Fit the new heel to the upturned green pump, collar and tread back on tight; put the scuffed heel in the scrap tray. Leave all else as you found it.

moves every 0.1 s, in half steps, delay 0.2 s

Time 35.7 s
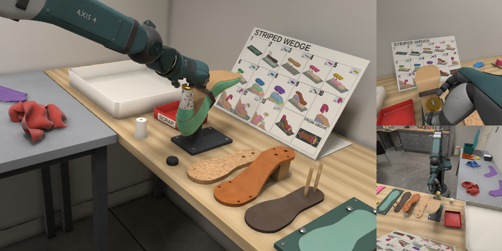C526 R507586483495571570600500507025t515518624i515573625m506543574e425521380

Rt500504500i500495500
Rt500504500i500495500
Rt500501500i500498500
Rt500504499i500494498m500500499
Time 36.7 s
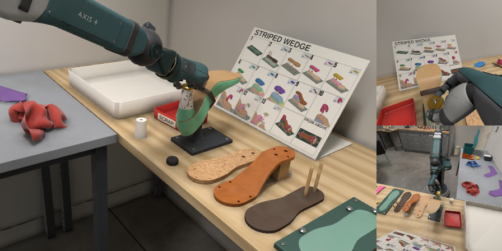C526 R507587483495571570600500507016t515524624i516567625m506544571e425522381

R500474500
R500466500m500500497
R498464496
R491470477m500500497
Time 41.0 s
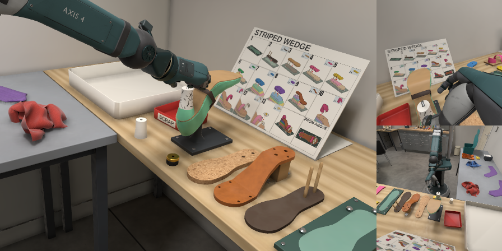C526 R507583475499566575600500501036t515511624i515582626m506543574e421518375

hold
hold
R501510511500498500500t500505500i500495500
R499520523
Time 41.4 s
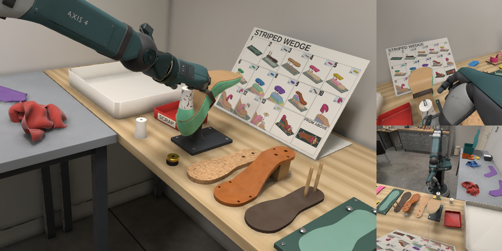C526 R507585477499565576600500501036t515511624i515582626m506543574e422518376

R499524526500496500500t500505500
R499520523t500504500i500494500
R498516517500498500500t500504500
R500510513t500504500i500494500
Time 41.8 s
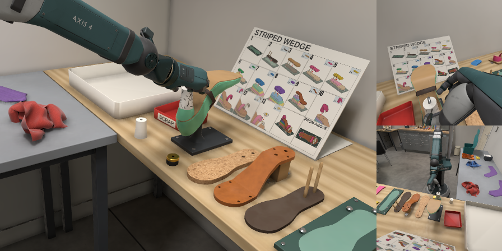C526 R507588480498566575600500503030t515516624i516577626m506543574e424520379

R499506507t500504500i500494500
Rt500504500i500494500
Rt500504500i500494500
Rt500504500i500494500
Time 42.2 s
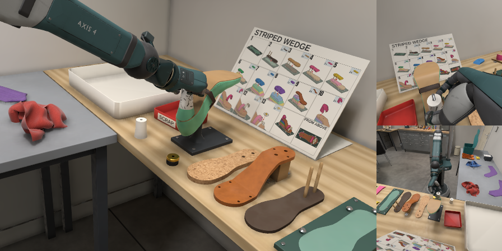C526 R506591483497566575600500504022t515520624i516571626m506543574e425522381

Rt500505500i500499499
Rt500505500
Rt500503499i500492498
Rt500508498i501485497m500500498
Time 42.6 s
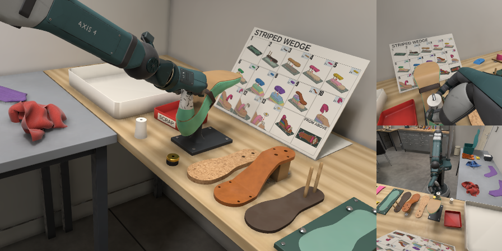C526 R507591483497566575600500504017t516524625i515567626m506543574e425522381

Rt500513496i502480495m500500497
Rt501515496i503480494m500500497
Rm500500497
Rm500500497
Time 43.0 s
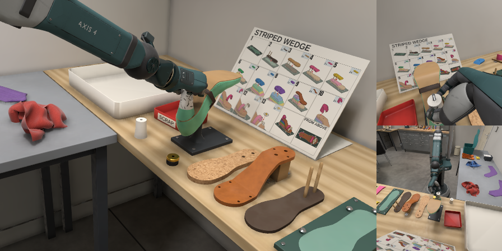C526 R507591483497566575600500504015t515525624i515566626m506543572e425522381

R498494499m500500497
R498474499m500500497
R498446499
R498420499t501515496m500500497
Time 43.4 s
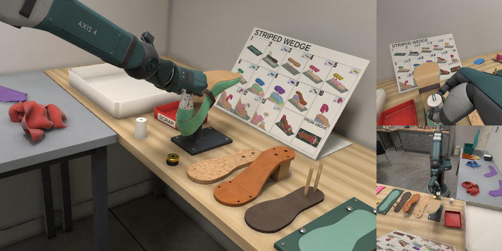C526 R507590483497566575600500504014t515525624i515566626m506544568e425521381

R497408500
R497416500i503482495m500500497
R499434504
R495464522500496500500
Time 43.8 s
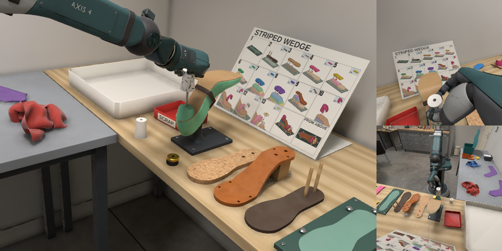C526 R506574483497566575600500504015t515525624i515565626m507544565e421519377

R489492543500494500500t502516496m500501499
R484524565500492500500
R482542579500490500500
R478554587501488498500
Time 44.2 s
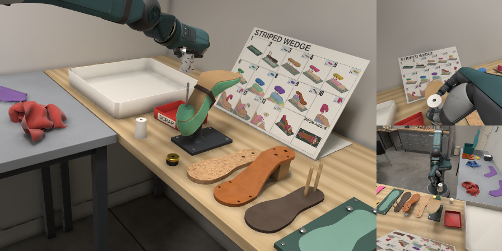C526 R505568489495566575600500507015t515524624i515565626m507544563e423521381

R479556585501490498500
R482560582500490500500
R486564580500492500500
R491570574503494500500
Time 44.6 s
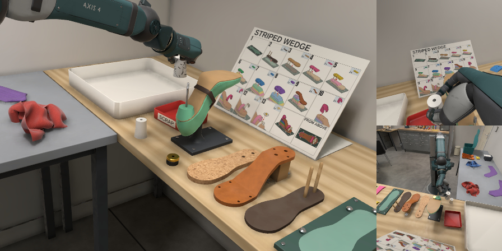C526 R501579507489566574599500515015t515524624i515565626m507545563e428530393

R497572568503494500500
R501570557
R506568548500496500500
R508560536
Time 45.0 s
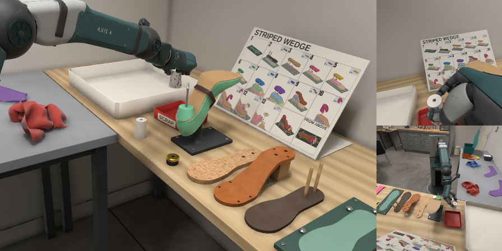C526 R499594522485566574598500520015t515524624i515565626m507545563e432544405

R512554526
R511542518
R509532511
R506516505t503516496i502483495
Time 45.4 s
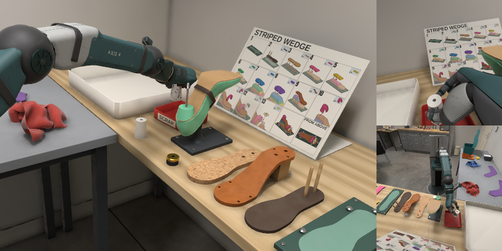C526 R501606529484566573598500521015t515524624i515565626m507545563e435555411

hold
hold
hold
R500518500
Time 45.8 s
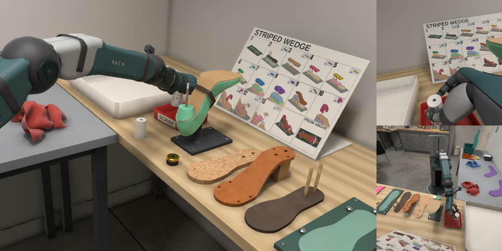C526 R502609531484566573598500521015t515524624i515565626m507545563e436557412

R500536500
R502546501
R500540500
R501532498
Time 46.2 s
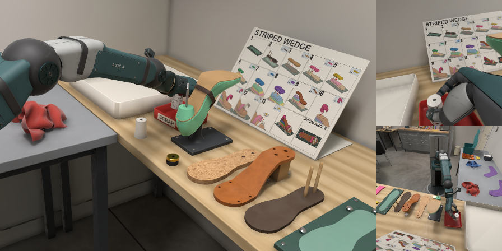C526 R502613531484566574598500521015t516524624i515565626m507545563e436558412

R501524498
R500512500
hold
hold
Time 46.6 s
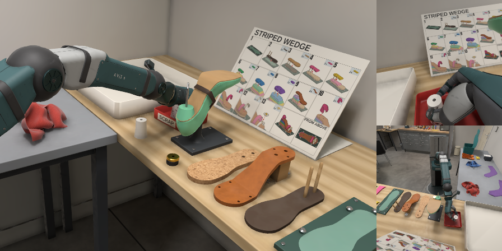C526 R502620531484566574598500521015t516524624i515565626m507545563e437561413

hold
R501502498t500508499i501491498
Rt499500500i500499500
Rt500498500i500502500
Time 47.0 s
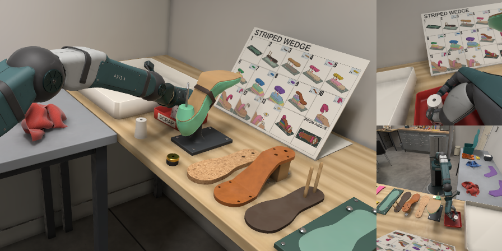C526 R502620531484566574598500521015t516524624i515565626m507545563e437561413

R500500500t500496500i500504500
R500498500t500490499i500513499m500500502
R500494500t500484500i501518499m500497504
R502484494t500491500i501513499m500498507
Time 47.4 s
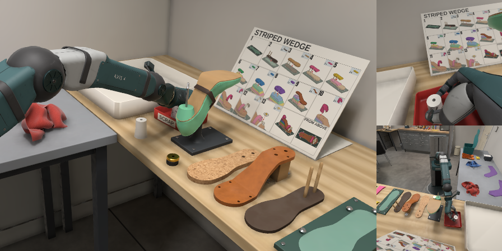C526 R502621531484566574598500521021t516521624i515568626m507545563e437561413

R500472484500502500500t500497500i500505500m500499507
R486462470t500502500m500501506
R468460457498498499500m500501504
R448470447496496499500m500501503
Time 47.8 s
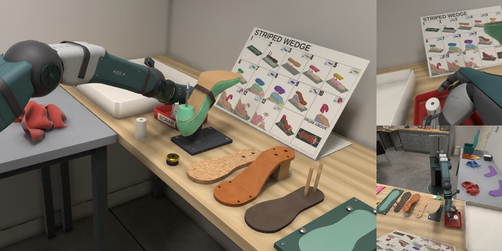C526 R501615527485566574598500520037t516511624i515582625m507543571e436555410

R432484441496494499500
R424492438494494500500
R426494433494494500500
R431494430494494500500
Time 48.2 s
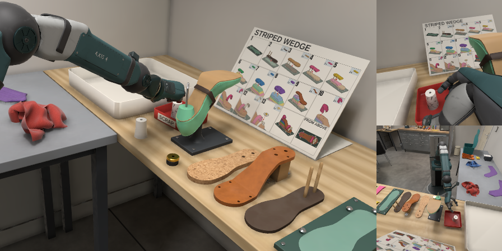C526 R490611517483567572597499523036t516511624i515582626m507544574e430542404

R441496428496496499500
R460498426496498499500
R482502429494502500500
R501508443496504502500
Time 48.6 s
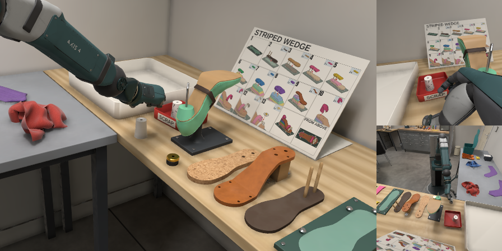C526 R478610501482569570597499526036t516511624i515582626m507544574e423528394

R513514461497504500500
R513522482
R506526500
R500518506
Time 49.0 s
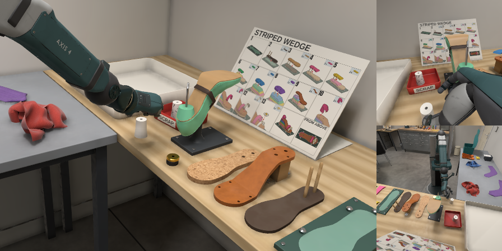C526 R478613490484571569597499523036t516511624i515582626m507544574e421524388

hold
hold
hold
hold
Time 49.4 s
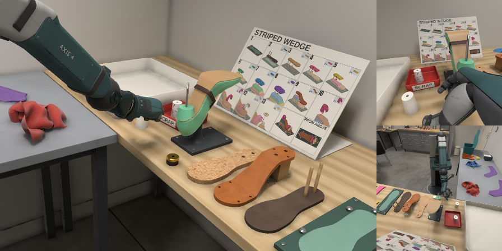C526 R478615491484571569597500523036t516511624i515582626m507544574e422525389

R500500524500498500500
R499500550500496500500
R498502564500494500500
R497500561500494500500
